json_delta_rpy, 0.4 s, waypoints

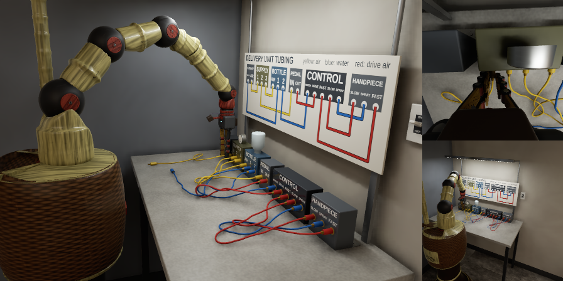R 688 294 65, 1 0 -100, -1 -100 0, 13. Base. Camera 128 -1084 516, 32 91 -26, 94 -33 2

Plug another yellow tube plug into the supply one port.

{"arm": {"position": {"x": 18.4, "y": -0.6, "z": 0.9}, "rotation": {"roll": 0.0, "pitch": -0.1, "yaw": 0.1}, "grip": 0.00}, "base": {"forward": 0.3, "left": -0.1, "turn_left": 0.0}}
